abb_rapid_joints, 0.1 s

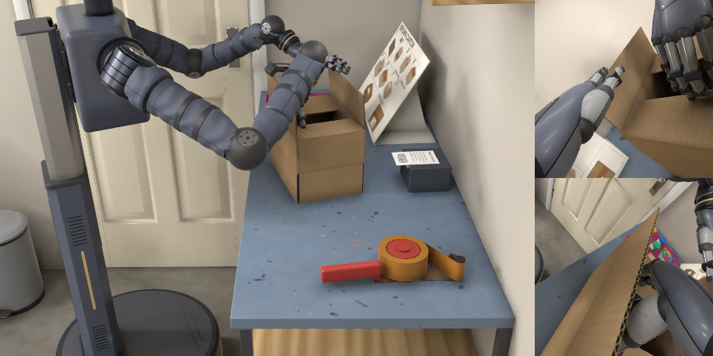R joints 52 47 -38 102 93 -89 -41, 493 -198 195, 1 -2 -100, 10 99 -2, 96, tips 16 -11 123, 21 106 124, 4 107 125, -13 107 122, -28 103 103. L joints 55 11 -43 86 60 -61 -12, 610 -79 220, 19 -34 -92, -45 81 -38, 32, tips 55 -104 74, 26 -149 90, 5 -153 102, -18 -145 97, -39 -123 85. Torso joints 734. Base. Camera -130 -1658 889, 30 82 -49, 93 -36 -4
T_ROB_R: MoveAbsJ [52.4,47.5,-37.7,102.2,93.1,-88.8,-40.6], vmax, fine, tool0;
T_ROB_R: g_MoveTo 96.0;
T_ROB_R: Set_thumb [15.7,-10.6,122.7];
T_ROB_R: Set_index [21.3,105.9,124.1];
T_ROB_R: Set_middle [3.7,106.8,125.3];
T_ROB_R: Set_ring [-12.5,106.8,121.9];
T_ROB_R: Set_little [-28.1,103.4,102.8];
T_ROB_L: MoveAbsJ [55.2,11.3,-43.1,86.2,59.6,-60.6,-12.2], vmax, fine, tool0;
T_ROB_L: g_MoveTo 32.0;
T_ROB_L: Set_thumb [55.4,-104.1,74.3];
T_ROB_L: Set_index [25.6,-149.0,89.7];
T_ROB_L: Set_middle [4.5,-153.2,102.3];
T_ROB_L: Set_ring [-17.8,-145.0,97.1];
T_ROB_L: Set_little [-39.5,-123.1,84.8];
Set_torso [734.3];
Set_base [0.0,0.0,0.0];

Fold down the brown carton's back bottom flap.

T_ROB_R: MoveAbsJ [52.1,47.5,-37.8,101.8,93.1,-88.6,-40.8], vmax, fine, tool0;
T_ROB_R: Set_thumb [16.0,-7.7,123.4];
T_ROB_R: Set_index [21.3,106.1,124.4];
T_ROB_R: Set_middle [3.7,105.8,125.4];
T_ROB_R: Set_ring [-12.5,106.6,122.0];
T_ROB_R: Set_little [-28.3,104.7,102.4];
T_ROB_L: MoveAbsJ [53.2,12.7,-43.8,90.9,57.8,-61.7,-9.4], vmax, fine, tool0;
T_ROB_L: g_MoveTo 28.4;
T_ROB_L: Set_thumb [55.4,-104.3,74.5];
T_ROB_L: Set_index [27.2,-141.7,98.1];
T_ROB_L: Set_middle [4.3,-153.2,102.4];
T_ROB_L: Set_ring [-17.8,-144.9,97.3];
Set_base [-0.2,0.0,0.0];
